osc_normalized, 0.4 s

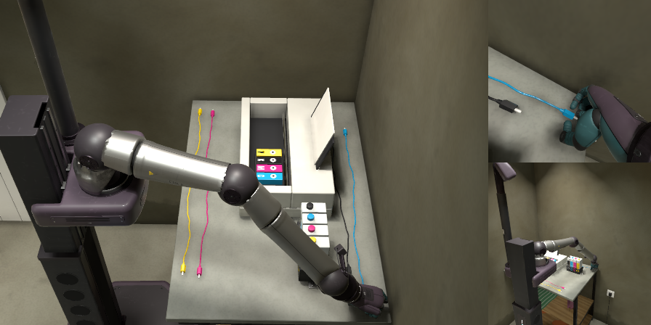R 750 -175 0, 1 17 -99, 100 -5 0, 14, tips 17 27 107, 18 67 107, 6 44 74, -10 40 66, -21 39 60. Base. Camera 403 -985 1448, 1 69 -73, 100 -1 0

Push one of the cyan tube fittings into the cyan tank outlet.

[-0.001, 0.003, -0.029, 0.000, 0.000, 0.000, 0.71, 0.000, 0.000, 0.000, 0.000, 0.000, 0.000, 0.000, 0.000, 0.000, 0.000, 0.000, 0.000, 0.000, 0.000, 0.000, 0.000, 0.000, 0.000]
